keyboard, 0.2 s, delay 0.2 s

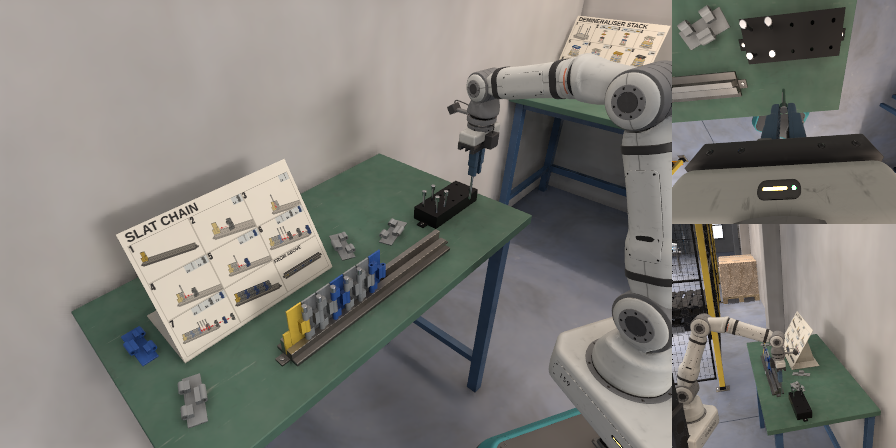R 325 603 1052, 0 100 1, 74 0 68, 11. Base. Camera 782, -4 58 81, 100 6 0

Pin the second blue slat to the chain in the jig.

> a17 r8 s52 x11
